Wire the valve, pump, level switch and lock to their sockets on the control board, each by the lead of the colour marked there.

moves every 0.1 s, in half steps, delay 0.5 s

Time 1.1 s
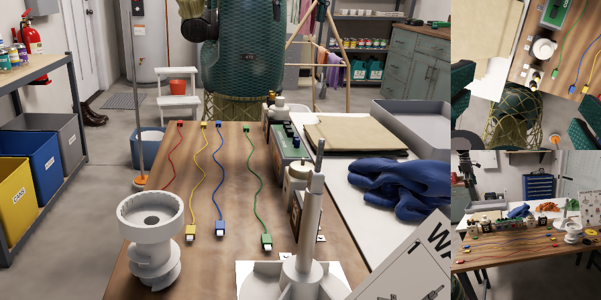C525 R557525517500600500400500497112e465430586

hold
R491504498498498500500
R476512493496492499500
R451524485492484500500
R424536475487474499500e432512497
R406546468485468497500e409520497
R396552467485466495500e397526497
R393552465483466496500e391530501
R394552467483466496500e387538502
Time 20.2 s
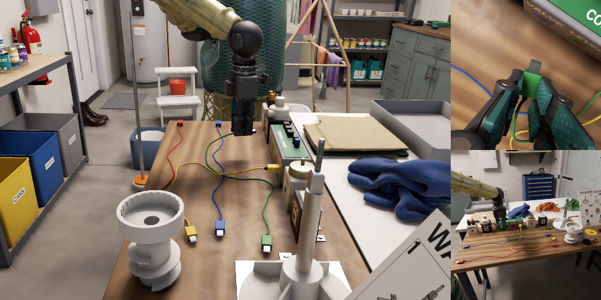C525 R517592474500600501519501402018e433485544

hold
R500500500
hold
hold
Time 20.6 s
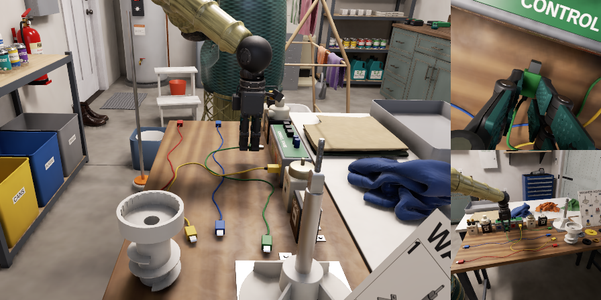C525 R522599467499600501500501400018e441489540

R507500503
R514500505500502500500
R519498504
R519498504
R519500504
R519500502
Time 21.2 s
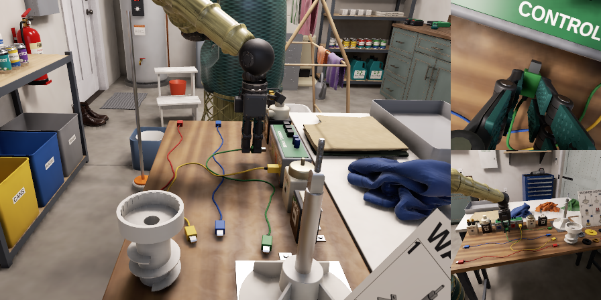C525 R523600467500600500500500400018e442490539

R520498499e509504496
R523500501e509508494
R525500500e513504495
R527500502
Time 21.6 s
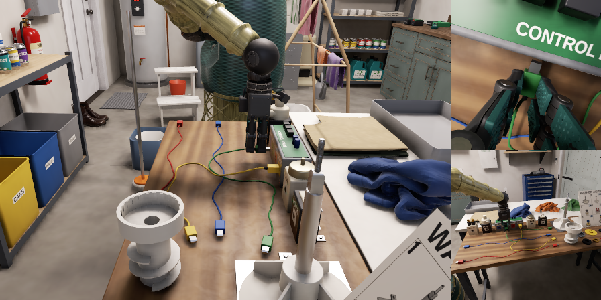C525 R526600468500600500499500400018e445489539

R529500501
R523500501
R516500500499500496500
R508500500
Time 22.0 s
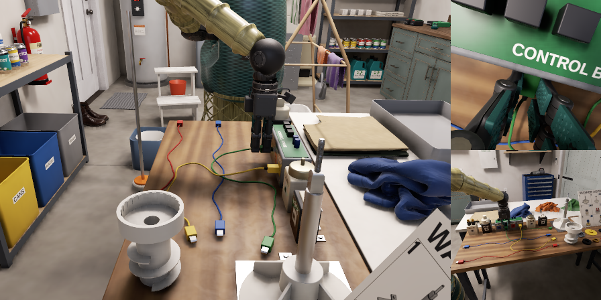C525 R530600468499600500499500400018e447490538

R504500501
R500500500
R498500500
hold
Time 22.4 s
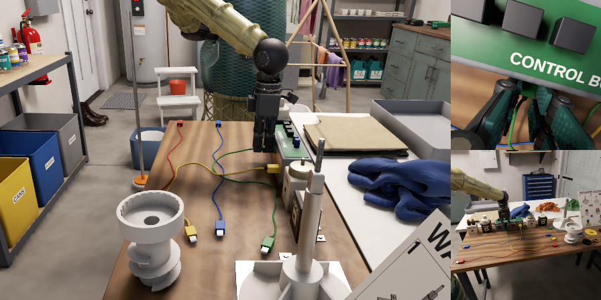C525 R531600468498600500499500400018e450489538

hold
R498500500
hold
R494500501
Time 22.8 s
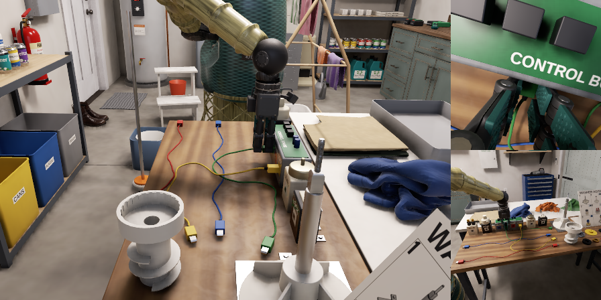C525 R531600468499600500500500400018e449489538

hold
hold
R494500501500500502518
hold
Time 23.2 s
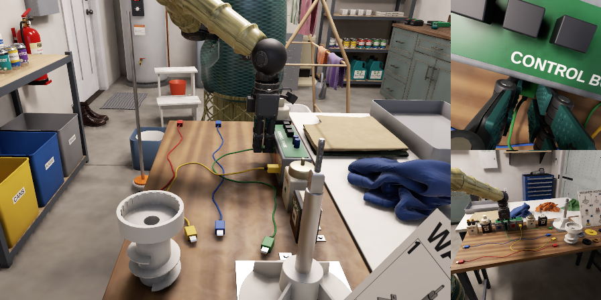C525 R531600468500600500500500400018e448489538

R498500500
hold
hold
hold
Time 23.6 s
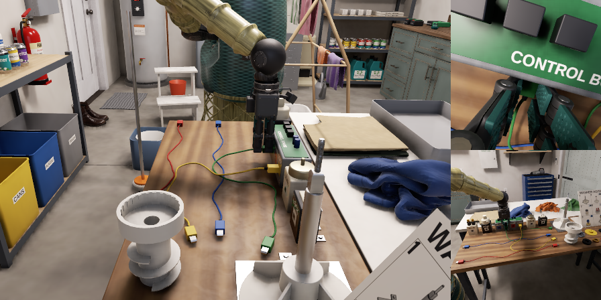C525 R531600468501600500500500400018e447489538

hold
hold
hold
R502498500
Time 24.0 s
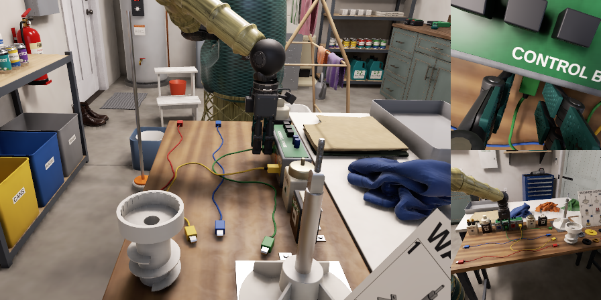C525 R530600468500600500499500400036e447489538

R504498501
hold
hold
R500500500
hold
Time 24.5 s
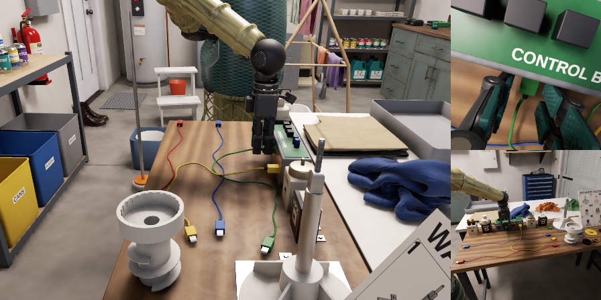C525 R530600468500600500499500400036e448489538

R496492501
R490480502
R476466510500492500500e466488514
R462458523500482500500
R446456543500468500500
R435458564500454500503
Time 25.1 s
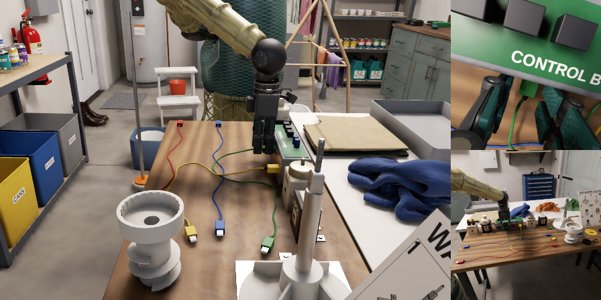C525 R531600468500600500499500400036e448489538

R428464578500442500500e399482550
R425468583500438500500e394490556
R423474584502436501500e396496557
R423482586502436501500e401504558
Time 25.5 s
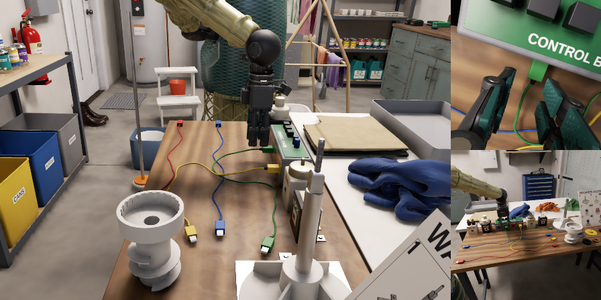C525 R526594470500600500506500400036e442486541

R423494586502434501500e401512560
R421510586502434501500e403522561
R421520586500434502500e406530563
R421526586500436502500e408536564
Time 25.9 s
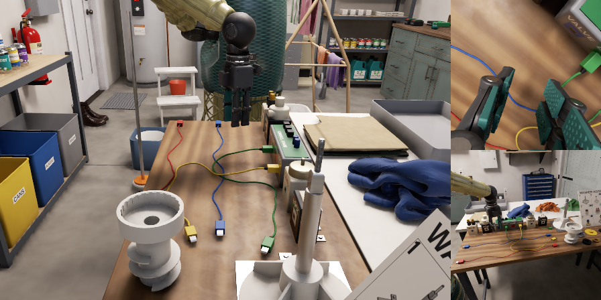C525 R511586486500600499544499410039e421481552

R425526583502440501500e413538566
R428530580502444501500e419540566
R438532570502452501500e430538561
R448530559500462502500e444538552
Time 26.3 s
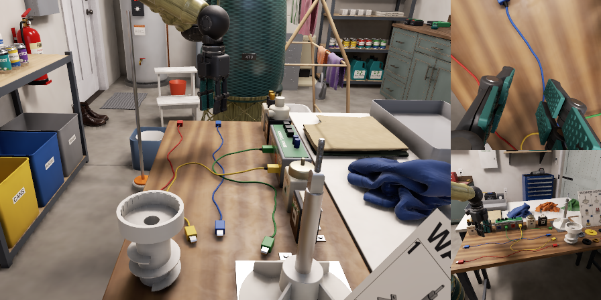C525 R495584504500600499580499441039e400483565

R462524542500476502500
R477516526502486501500
R491508512
hold
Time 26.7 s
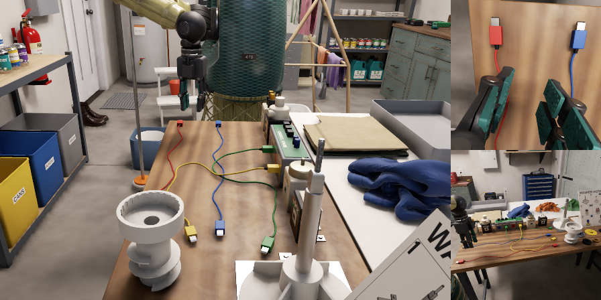C525 R478590522501600499598499482039e380492580

hold
hold
R500508500500498500497
R496518499
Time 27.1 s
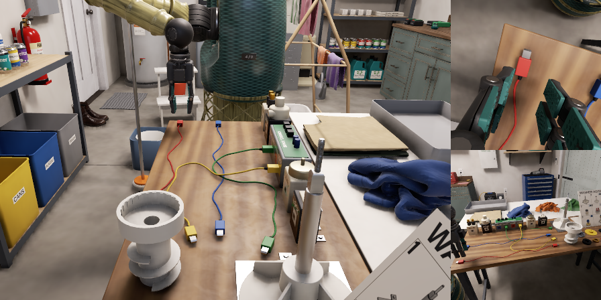C525 R470595531500600500600500502039e371498588

R494530499500500500491
R494538501500500500493
R496540501
R500536500e500518490
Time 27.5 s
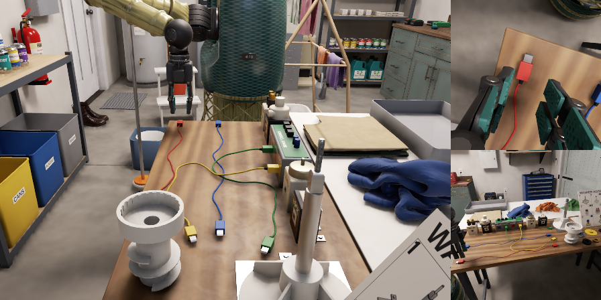C525 R470595532500600500600500503039e371498589

R500526500
R500518500
hold
hold
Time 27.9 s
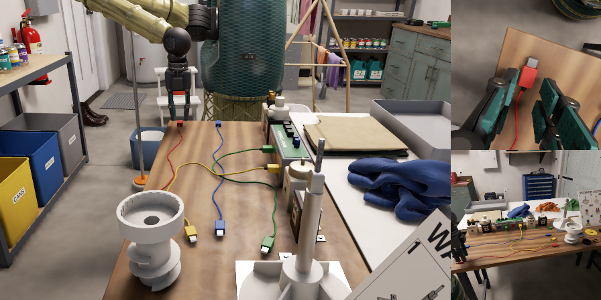C525 R468602532500600501600500504029e371500587

R502498500498500500471
hold
R500500502
hold
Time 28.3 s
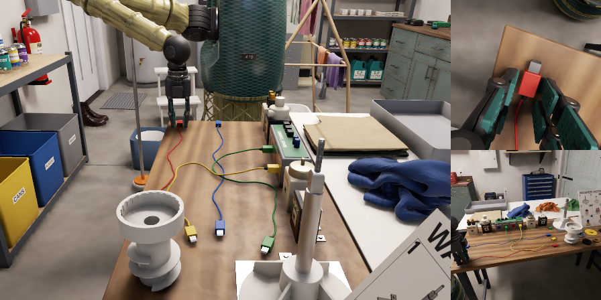C525 R468608532500600501600500504029e371503586

hold
hold
R502488500
R504474499
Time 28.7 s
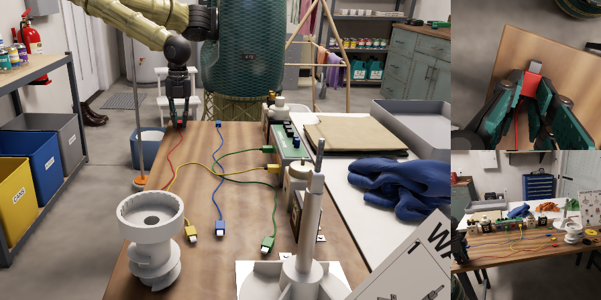C525 R468608532500600500600500504018e371503586

R511454495500510500500
R524438488502522500500e517472494
R544434477502538500500e533460476
R562438467500554500500e552450459
R571454463500564500500e566448448
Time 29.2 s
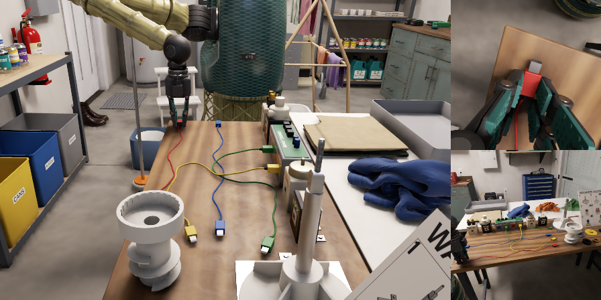C525 R468606532500600500600500504018e371502586

R575468462500568500500e571452444
R575484460500568498500e573460444
R575496460500568498500e576466445
R575502460500570498500e578472447
